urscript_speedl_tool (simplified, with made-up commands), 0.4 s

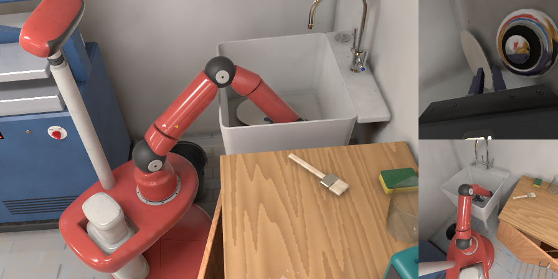R 116 1187 1243, -37 55 75, 23 84 -49, 19. Camera 1211, -7 71 70, 99 10 0

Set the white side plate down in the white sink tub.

speedl(in_tool([-0.001, 0.007, -0.020, 0.00, 0.00, 0.00]), a=5)
rq_move(208)
